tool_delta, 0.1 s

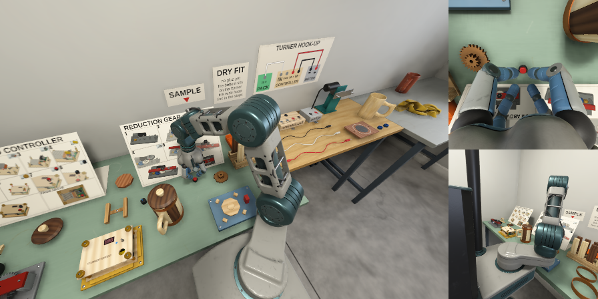R -143 622 464, -1 100 0, -92 -1 39, 32, tips 0 -25 157, 25 0 157, 0 25 157, -25 0 157. Base. Camera 698, 0 71 70, 100 0 0

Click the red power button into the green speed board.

R500500506501500500501t500500500i500500500m500500500r500500500 B500500500
